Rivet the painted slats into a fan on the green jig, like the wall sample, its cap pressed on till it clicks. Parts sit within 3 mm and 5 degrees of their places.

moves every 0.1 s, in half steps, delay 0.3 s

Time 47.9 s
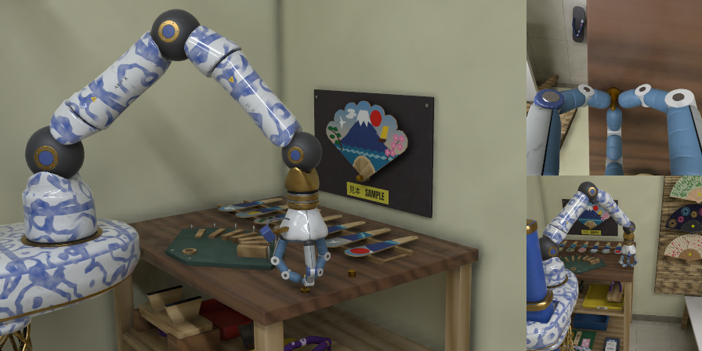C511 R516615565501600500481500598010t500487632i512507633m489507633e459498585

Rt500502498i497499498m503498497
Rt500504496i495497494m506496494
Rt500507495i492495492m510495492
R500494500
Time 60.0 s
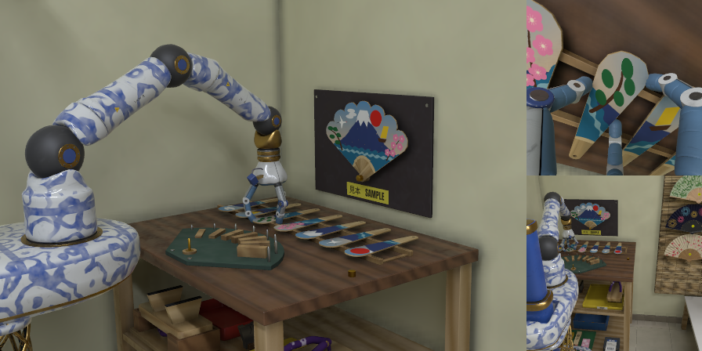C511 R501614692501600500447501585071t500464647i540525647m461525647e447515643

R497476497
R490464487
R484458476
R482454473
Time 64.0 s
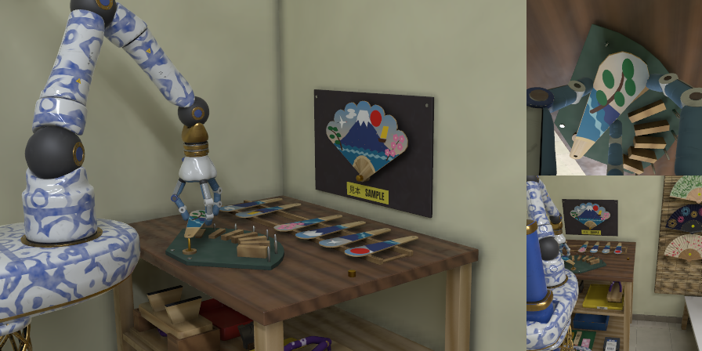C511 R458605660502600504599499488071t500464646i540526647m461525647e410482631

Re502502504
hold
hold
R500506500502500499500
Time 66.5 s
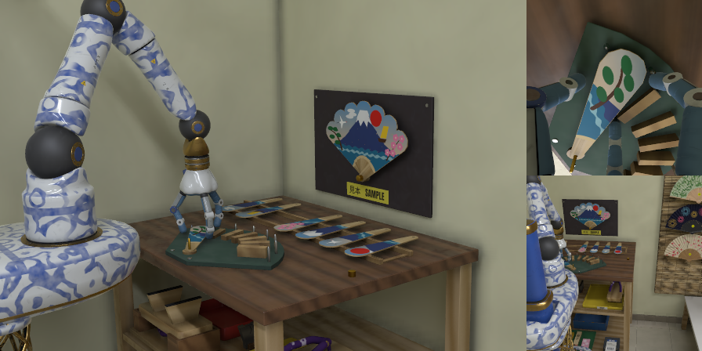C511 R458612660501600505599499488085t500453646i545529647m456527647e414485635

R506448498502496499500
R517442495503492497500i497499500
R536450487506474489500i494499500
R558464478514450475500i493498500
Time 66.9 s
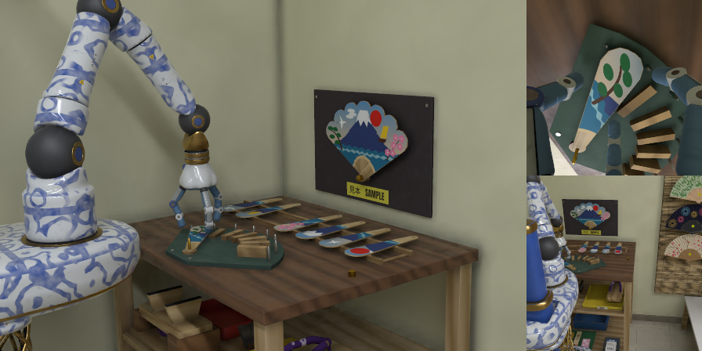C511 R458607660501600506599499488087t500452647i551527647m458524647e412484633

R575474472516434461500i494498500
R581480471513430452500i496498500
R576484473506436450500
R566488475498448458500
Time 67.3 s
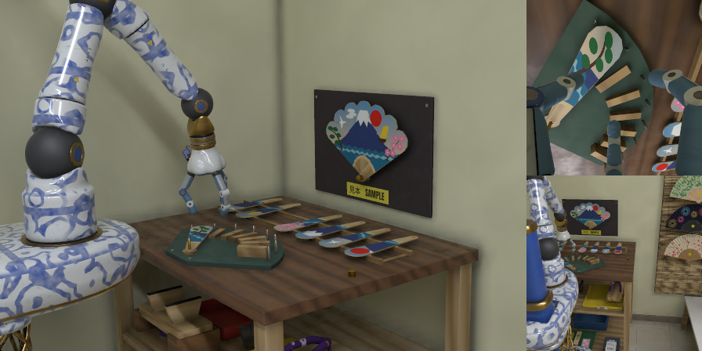C511 R468598657512598515598486514083t500452647i545526647m458524647e412478622

R559492480492456464500
R562494481486452467500
R578498475474442467500
R594502470463432472500
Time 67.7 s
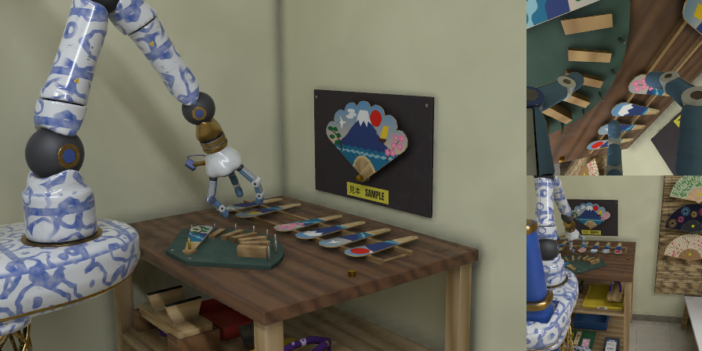C511 R484594651535590527573456553081t500452647i542524647m458524647e418475610

R597510473455430486500e552528526
R596514471451430501500
R593520475451430513500
R588524473456432524500
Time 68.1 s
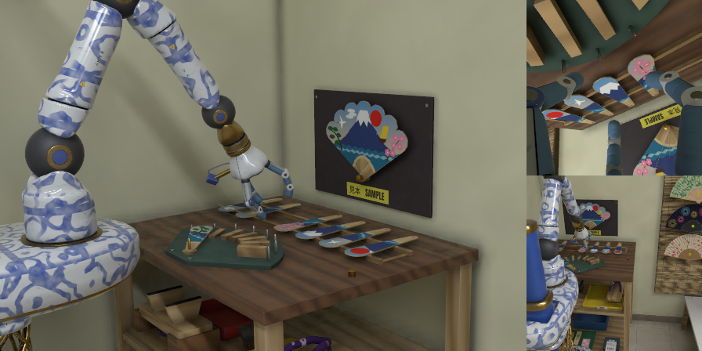C511 R502594646541588525531461587081t500452647i542524647m458524647e428478605

R586524473463432530500
R582522478472436531500
R568518481482446525500
R547512487492462516500
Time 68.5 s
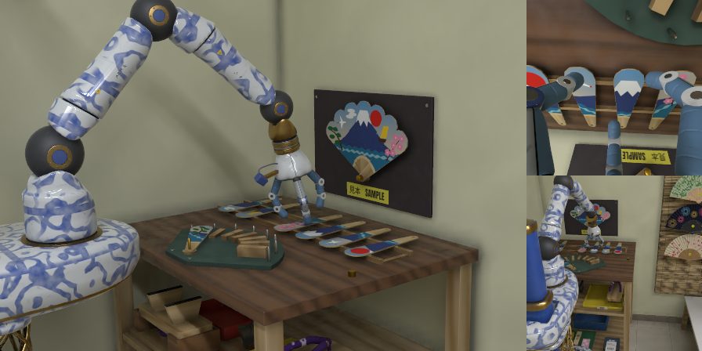C511 R521599640519598510482494598081t500452647i542524647m458524647e445489612

R521504494496480506500
hold
hold
hold
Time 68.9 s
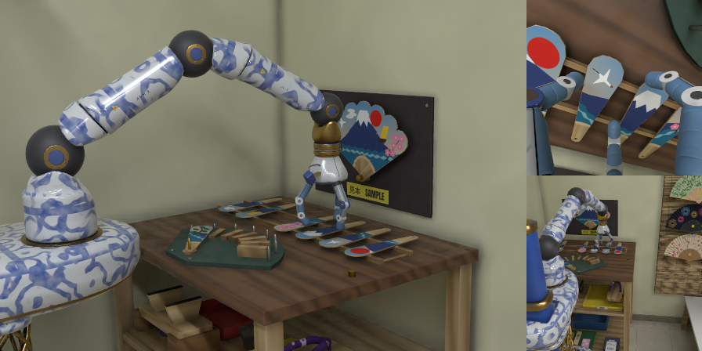C511 R534602636500600501449499586081t500452647i542524647m458524647e462508611

R510514504t500501500i499500500m501499500
R518528508t500504500i494497500m506497500
R522534511499500498500t500502500i498499500m502499500
R519532510t500503500i496498500m504498500
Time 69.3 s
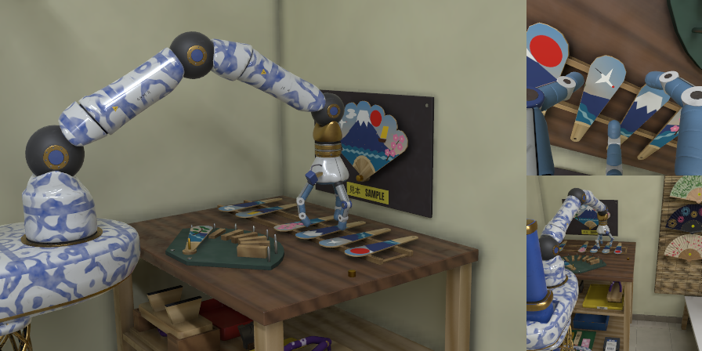C511 R534603636500600500448500585081t500452647i542524647m458524647e463508612

R514528507t500499500i501500500m499501500
R508522503t500499500
R503518501
R500516500m499500500
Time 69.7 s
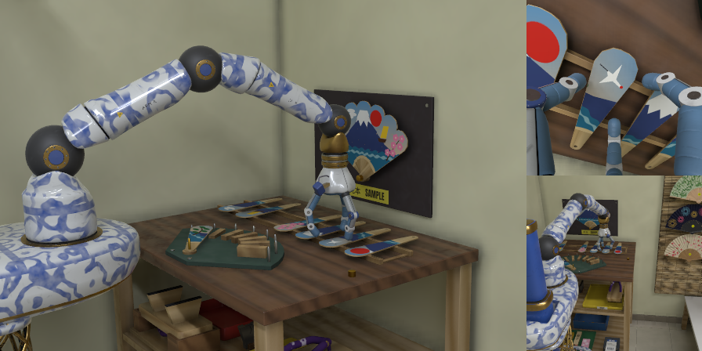C511 R538610638501600500448500585073t500455647i539522647m462522647e467516613

hold
hold
hold
R500500500
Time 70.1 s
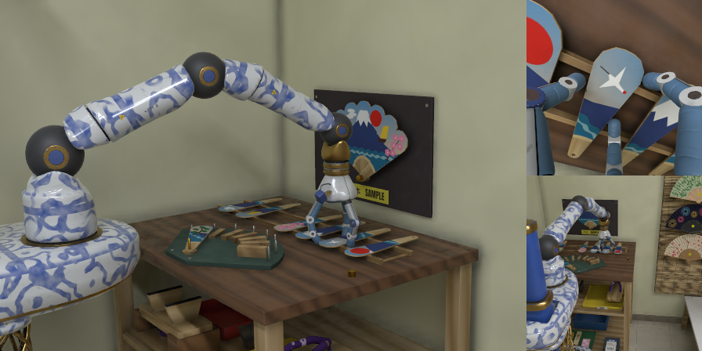C511 R539614638501600500448500585075t500454647i540523647m461523647e468519614

Rt500505500
hold
Rt500505500
Rt500504500
Rt500504500
Rt500504500
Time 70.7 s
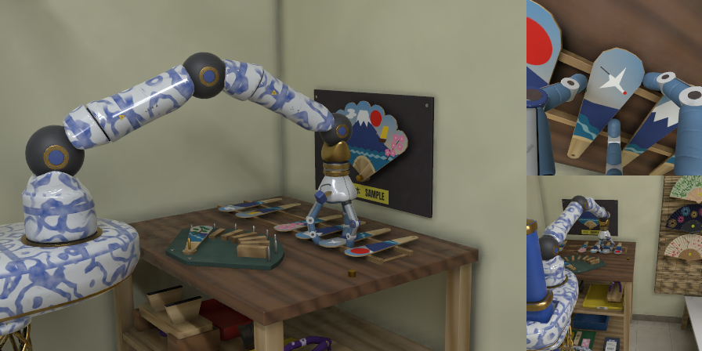C511 R539614638501600500448500585073t500458647i540523647m460523647e468519614

Rt500505500
Rt500505500
Rt500506499
hold
Rt500504499
Rt500503499
hold
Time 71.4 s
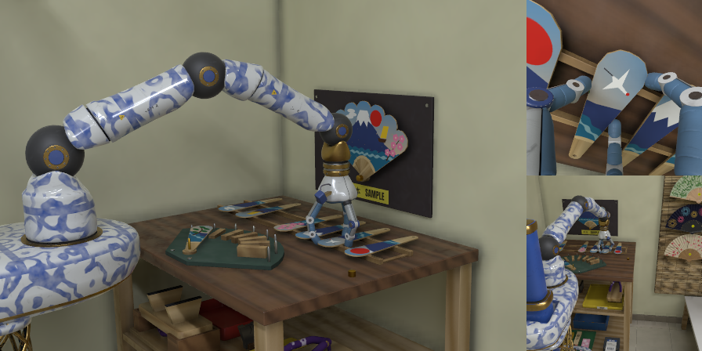C511 R539614638501600500448500585071t500462647i540524647m460524647e468519614

R500498500
R498488501
R496476500
R483464496
R472458494
R467454494
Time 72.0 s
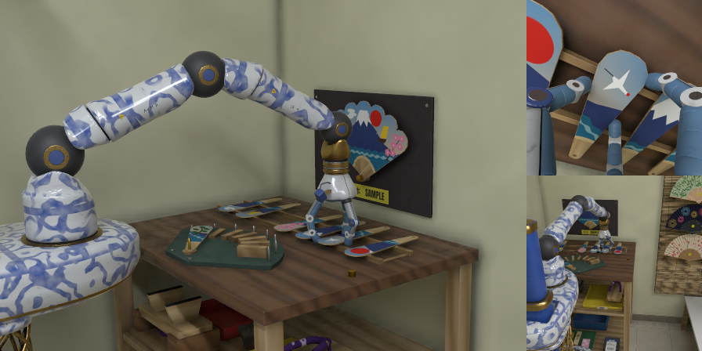C511 R539612638501600500448500585072t500462647i540525647m460524647e468518614

R470460495
R481476497
hold
R500500500
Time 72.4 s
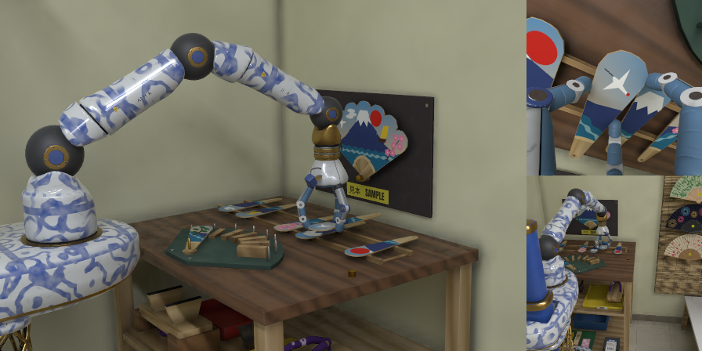C511 R533603637502600500448501586072t500462647i540525647m460524647e463509612

hold
R496498502500504500500
R481494508500526500500
R463490515500550500500e470474523
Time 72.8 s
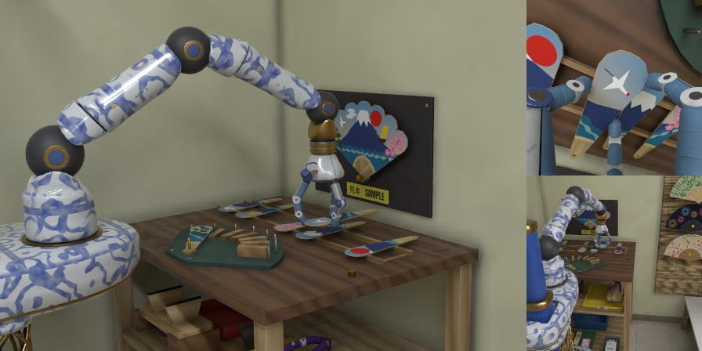C511 R531601637501600500448500585072t500462647i540525647m460524647e461506612

R448488521501568502500e460468529
R443488523501574502500
R443488523501576502500
R441490524502578504500
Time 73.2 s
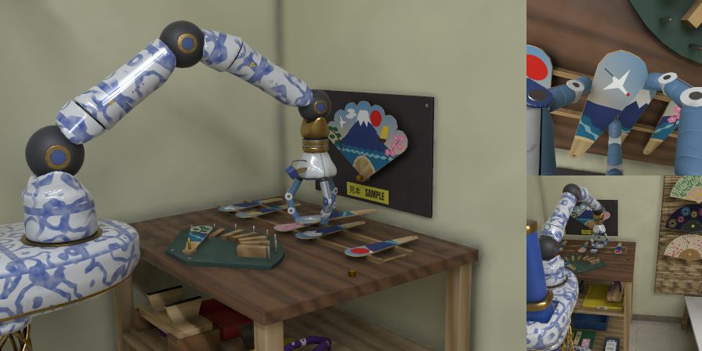C511 R526600639501600500472500596072t500462647i540525647m460524647e458503614

R443492523502578504500
R441494524500580504500
R441498524500578504500
R441500524499580503500
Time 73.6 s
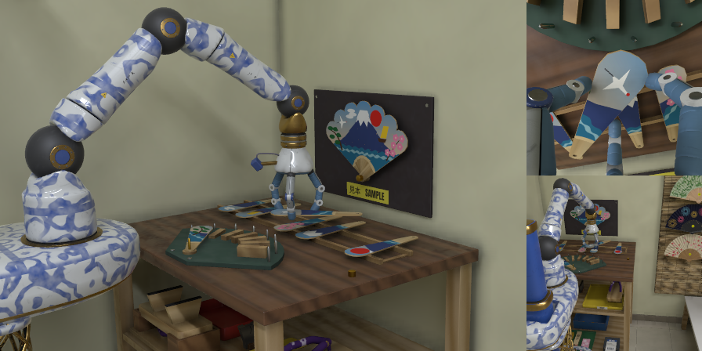C511 R513598644500600502530499596072t500462647i540525647m460524647e448496620

R441502524499578503500
R441504524500578504500
R440506522500580504500
R443508523500578504500
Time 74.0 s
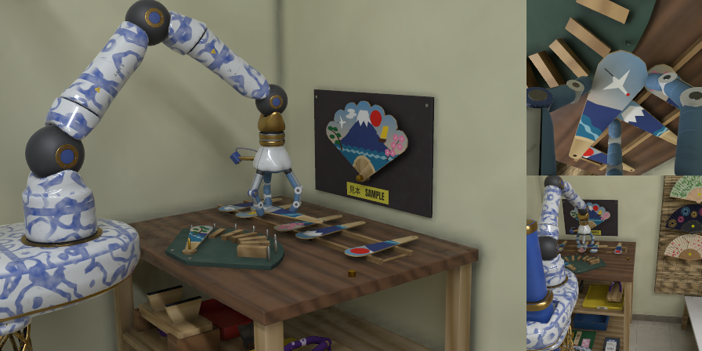C511 R500598650498600502578500562072t500462647i540525647m460524647e439491625

R441510524498578505500
R443512523498576505500
R448512521497570503500e460498525
R457510516499558503500e466500523
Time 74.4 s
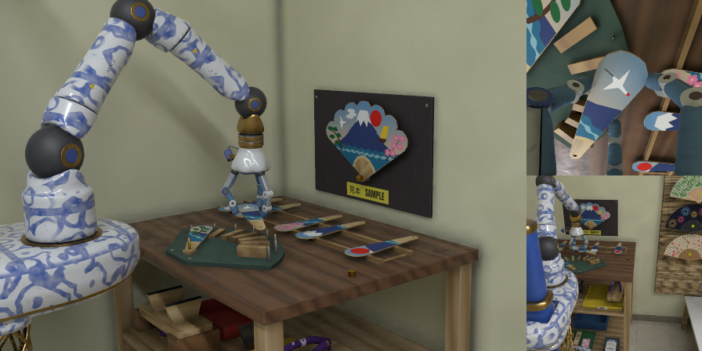C511 R487599655497600503600503508072t500462647i540525647m460524647e431488629

R474506511499534503500e481500512
R493502503
R500500500500502500500
hold
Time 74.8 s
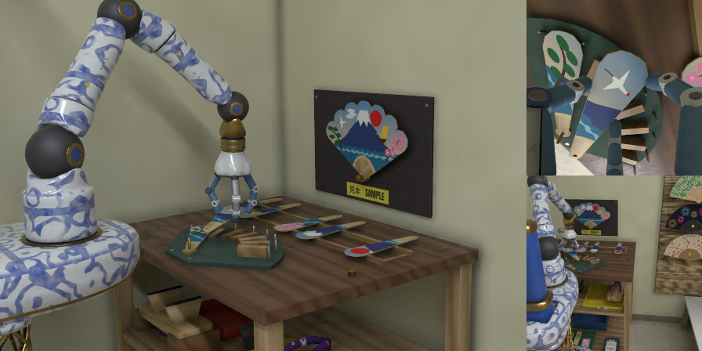C511 R477602659495600504592506461072t500462647i540525647m460524647e423488634

hold
R490502496
R477506492
R470506491499500498500
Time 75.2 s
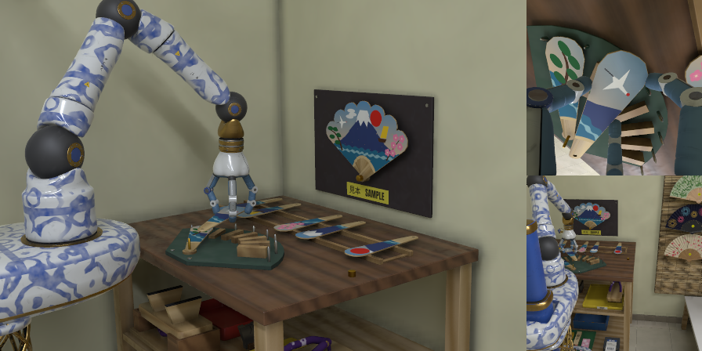C511 R476602660495600504591506459072t500462647i540525647m460524647e422488634

R470506491
R475506493499500498500
R485508495
R493510499
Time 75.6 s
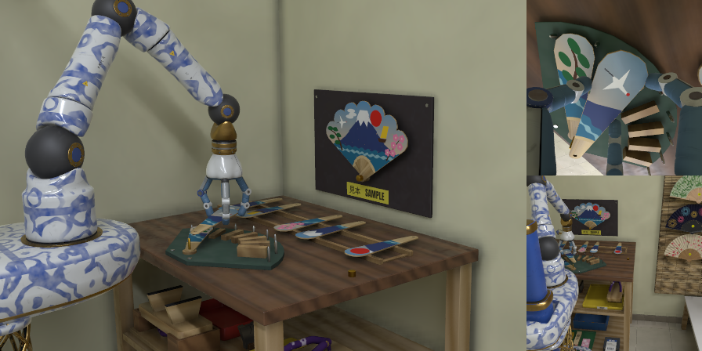C511 R471603658496600504591505459072t500462647i540525647m460524647e420486633

R497510499
R500510500
R500510500
hold
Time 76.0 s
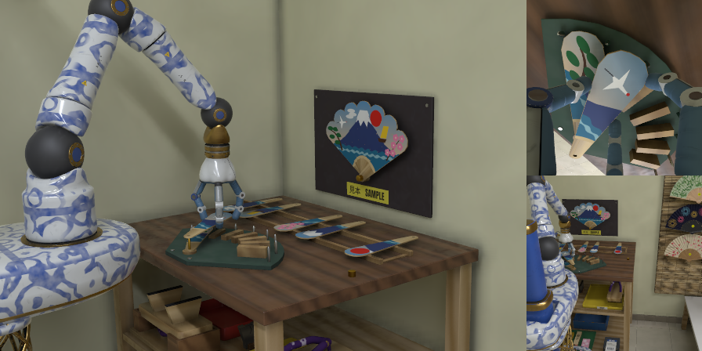C511 R469605657497600504591504459072t500462647i540525647m460524647e418485633

hold
hold
R502508499
R502518499503500501500
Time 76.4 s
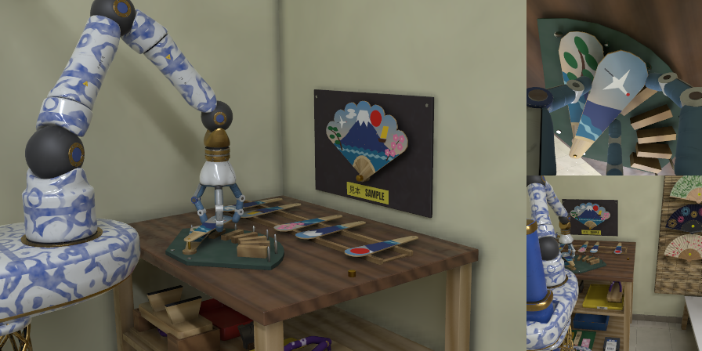C511 R469607657497600504591504459072t500462647i540525647m460524647e419486634

R502522499
R500520500
R500512500
hold
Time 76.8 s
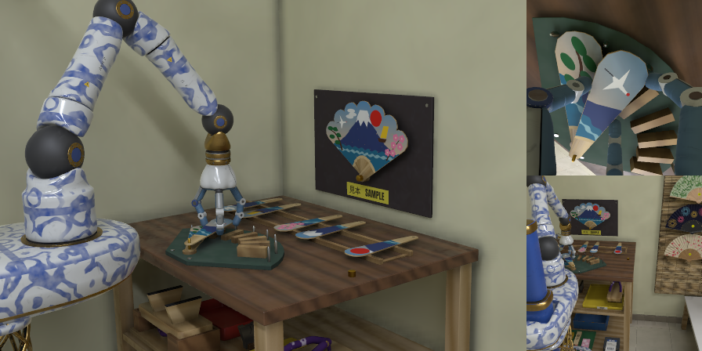C511 R469610657496600504591505459072t500462647i540525647m460524647e421487634

hold
R500502500t500502500i500499500m500499500
Rt500501500i500501500m500501500
Rt500499500i501501500m499501500
Rt500498500i502501500m498501500
Rt500497500i503501500m497501500
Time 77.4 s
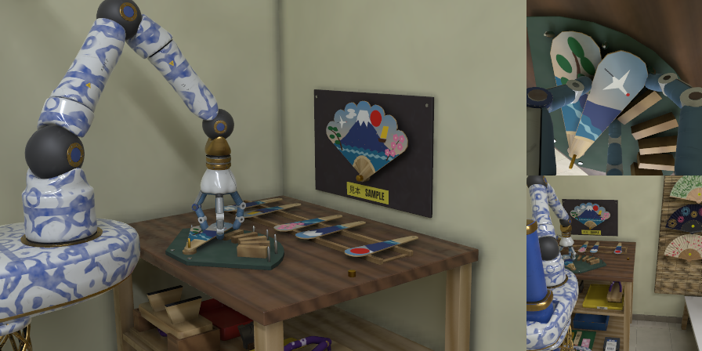C511 R469612657496600505591505459072t500462647i540525647m460524647e422488635

Rt500496500i503501500m497501500
Rt500489500i504501500m496501500
Rt500488500m498500500
Rt500489500i503500500m500499500
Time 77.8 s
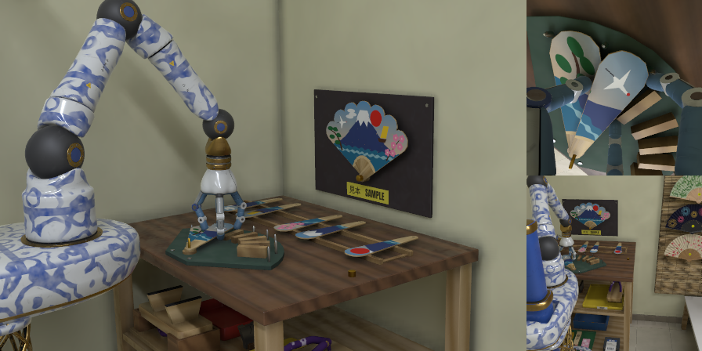C511 R469612657496600505591506459076t500461646i542527647m458526647e422488635

Ri503499500m502498500
R500488500t500501500i503499500
R500466500t500504500
R500450506502496499500i503498500
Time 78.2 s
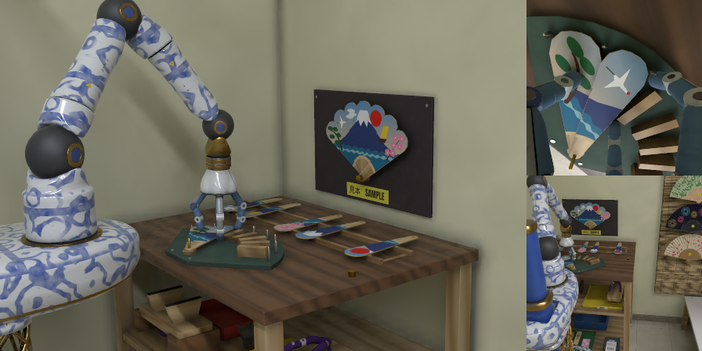C511 R469612657496600505591505459087t500448646i544528647m456526647e422488635

R500444517503488497500i500499500
R501452534508470488500i498499500
R499466550517448478500i496499500
R496476560521434468500i496498500
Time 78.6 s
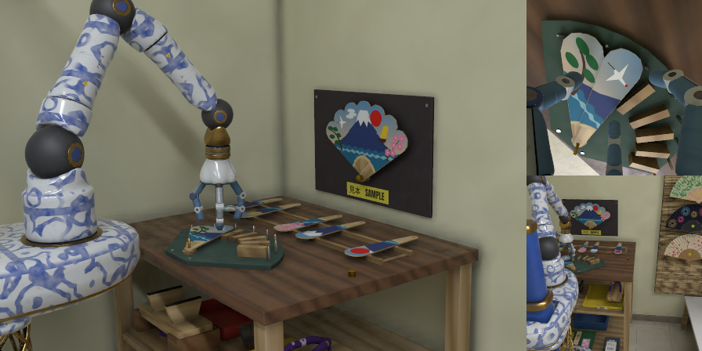C511 R469604658497600506592505461085t500451646i547526647m458524647e419485632

R498480564523430460500i497499500
R498482564520432459500
R499484567518430458500
R498488570511430459500
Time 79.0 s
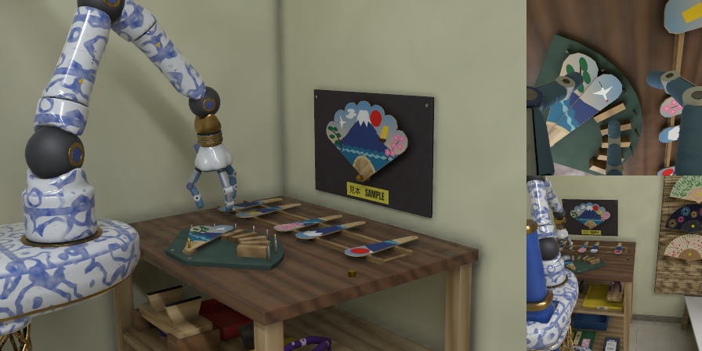C511 R469597670511597519599488500082t500451646i543525647m458524647e415480625

R500492574503430460500
R501496575494430464500
R500502580485428467500
R500508580475426476500
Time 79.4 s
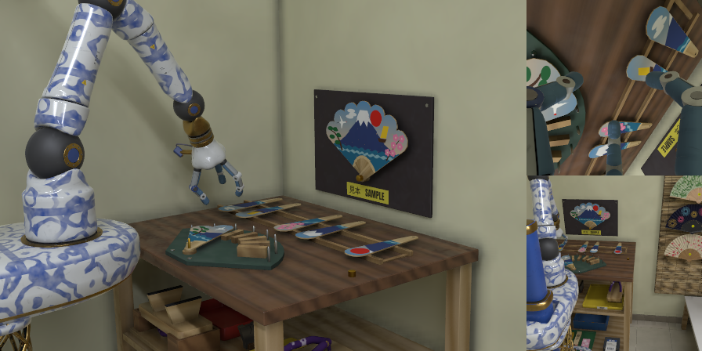C511 R470594685526589538578458546082t500451646i543525647m458524647e417478620

R502512575465428484500
R503516572461430490500
R503518570460432497500e528564573
R505520569458432502500
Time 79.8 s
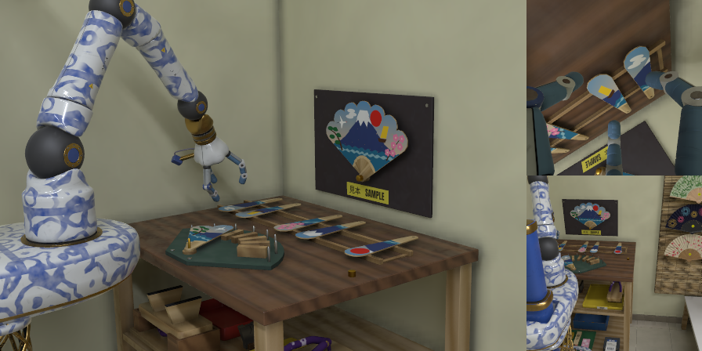C511 R470594702523589539531456584082t500451646i542525647m458524647e420483628

R503522570459432506500
R502520564464436508500
R503516555473442509500
R503510540485460506500
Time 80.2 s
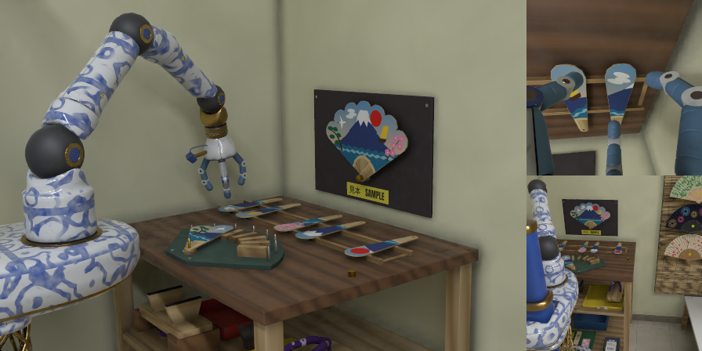C511 R470599717508598517481485597082t500451646i542525647m458524647e426497643

R503504518494482502500
hold
hold
hold
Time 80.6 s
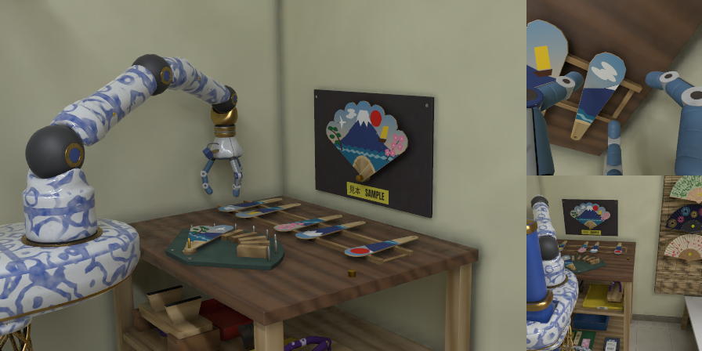C511 R470602727500600500448500585082t500451646i542525647m458524647e434520656

hold
hold
R500498500
hold
hold
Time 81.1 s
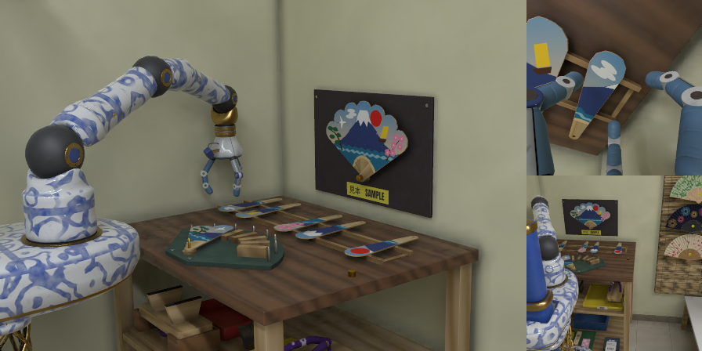C511 R470602727500600500447500585082t500451646i542525647m458524647e434521657

hold
R507514501t500501500i499499500m501499500
R517530504499500498500t500505500i494496499m506497499
R521538504497502499500t500502500i498499500m502499500
R519536503497502499500t500503500i497498500m503498500
R512530502t500499500i501501500m499500500
R507522501
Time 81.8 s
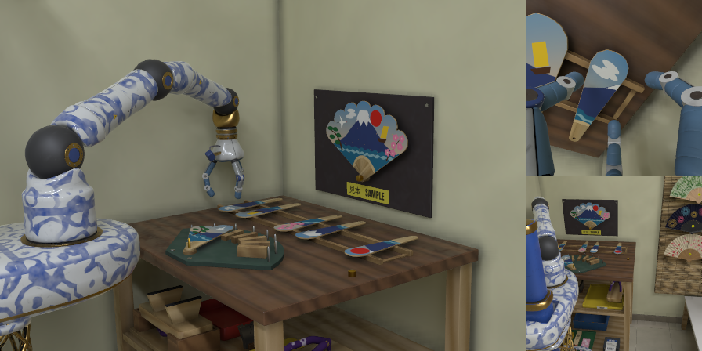C511 R472605727500600500447500585078t500453646i541523647m459523647e435524658

R503518501t500499500m499501500
R500516500
R500510500
hold
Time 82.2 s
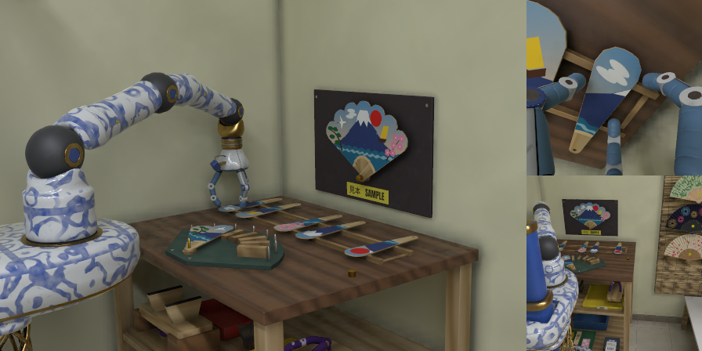C511 R475611728501600499448502585075t500454646i540523646m461522646e437531659

hold
hold
Rt500504500
hold
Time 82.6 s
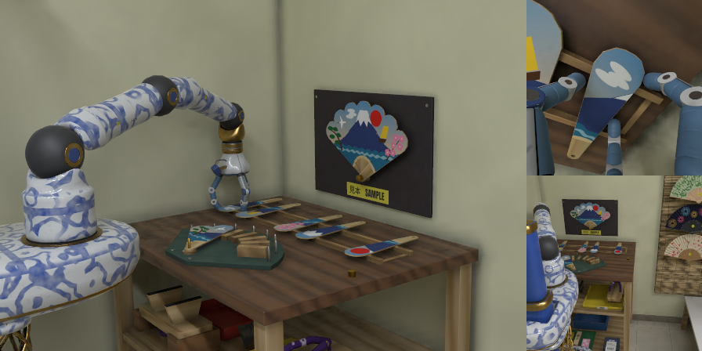C511 R475614728501600499448501585076t500454646i540523646m460523646e437532660

Rt500504500
Rt500504500
Rt500504500
Rt500504500
Rt500504500
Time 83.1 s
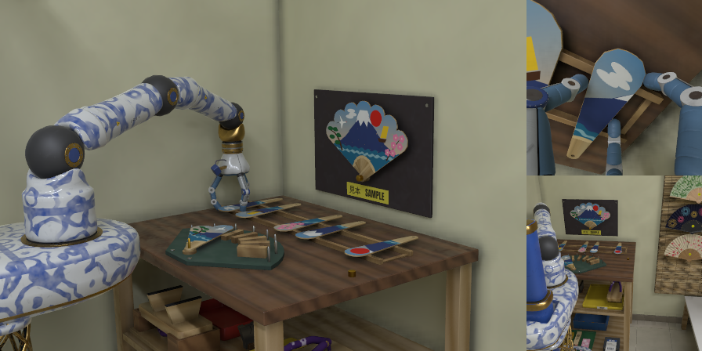C511 R475614728501600499448501585073t500458646i540523646m460523646e437532659

Rt500504500
Rt500504500
Rt500504500
hold
Rt500504499
R500498500t500503499
R499488498
R498476496
R497464486
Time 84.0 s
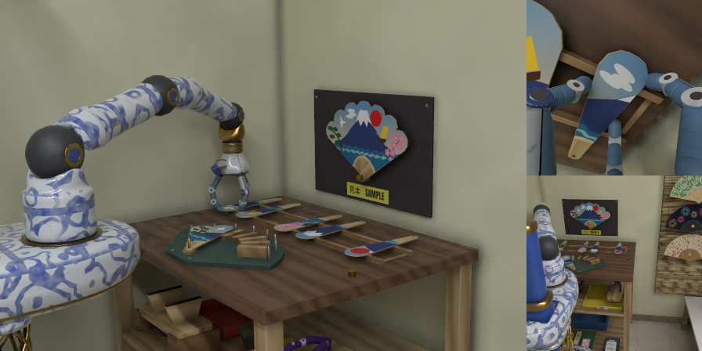C511 R475614728501600499448501585072t500463647i540525646m460524647e437532659

R496456474
R493454466
R493458468
R497474482
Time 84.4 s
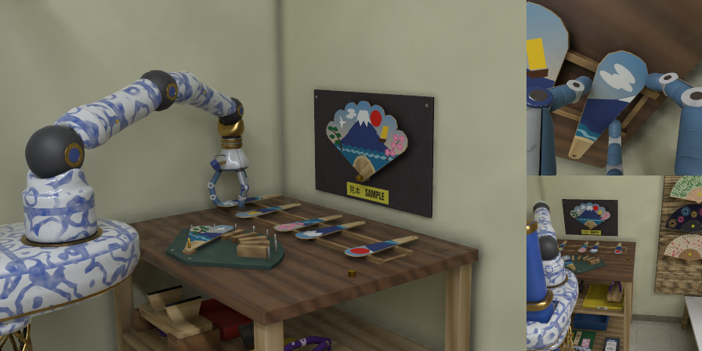C511 R475609727501600499448501585072t500463647i540525646m460524647e436528658

R500492494
hold
hold
R504494479500526500500
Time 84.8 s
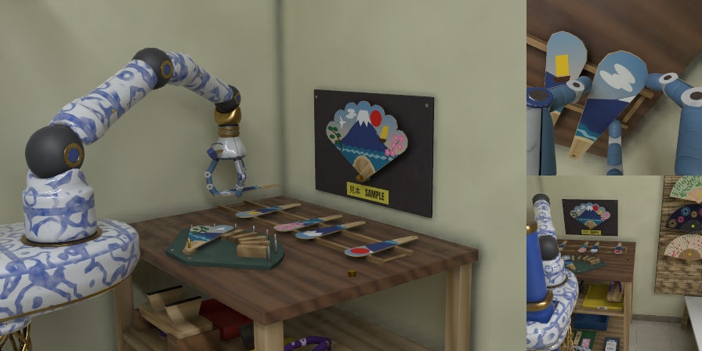C511 R474601721501600499448501585072t500463647i540525646m460524647e435516653

R509490458502552499500
R511488442502566499500
R513488436503574501500
R514488434503580501500
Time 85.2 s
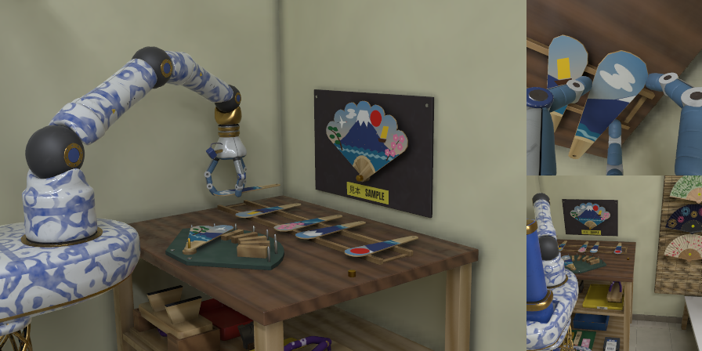C511 R474601719501600499455501589072t500463647i540525646m460524647e435514653

R513490432501578502500
R511492433501578502500
R512494435501578502500
R513494432499578503500e484472481
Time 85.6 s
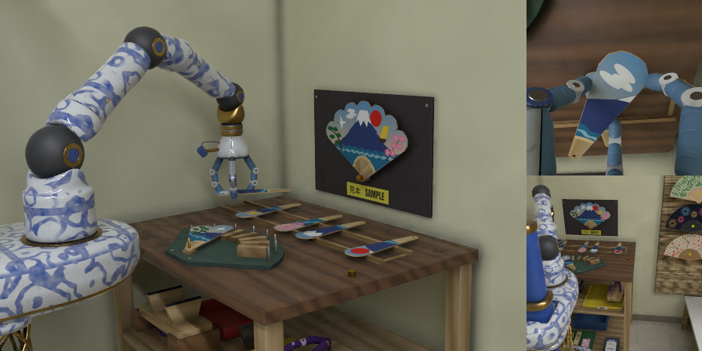C511 R477599706501600501507499600072t500463647i540525646m460524647e432503646

R513496432499580503500e484476483
R513500432501578502500e488478481
R512502435502578504500e491480482
R511502433500578504500
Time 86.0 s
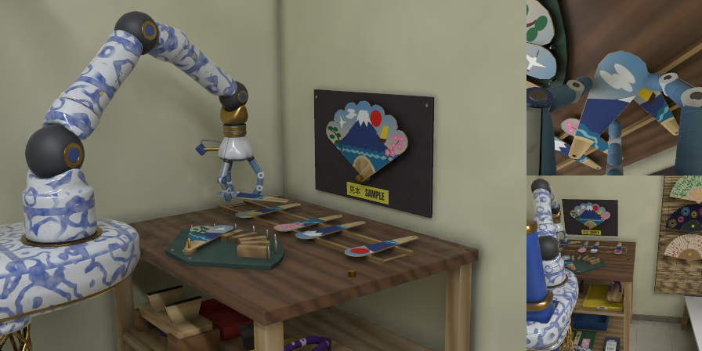C511 R479597691500600502562499578072t500463647i540525646m460524647e429496640

R514504434499578503500
R514506434499578503500
R513508432500578504500
R513510432500580504500
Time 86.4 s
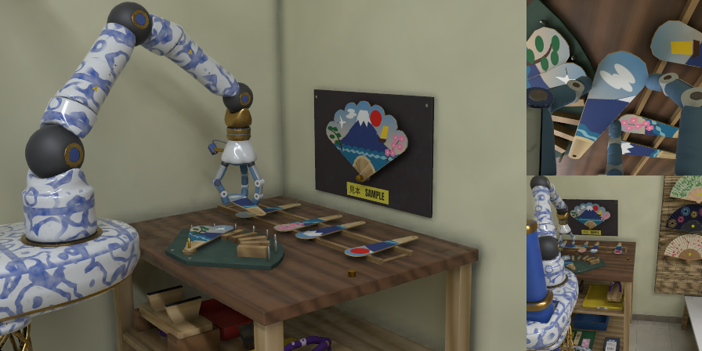C511 R482598676498600504596501529072t500463647i540525646m460524647e427491636

R513510436499576503500
R511510443497568503500
R509508453499556503500
R504506472499532503500
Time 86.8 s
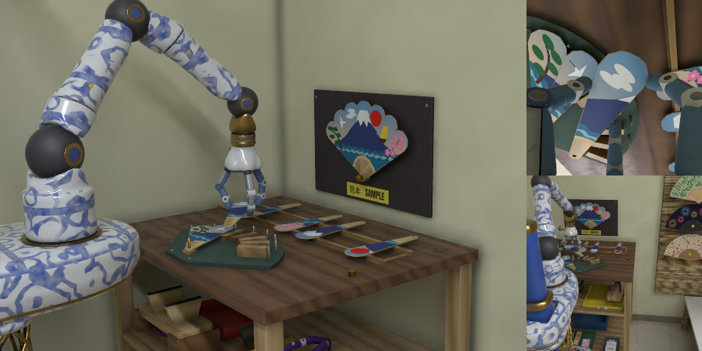C511 R484600662497600505595504470072t500463647i540525646m460524647e427489633

R501500491
hold
hold
R487502499501500497500
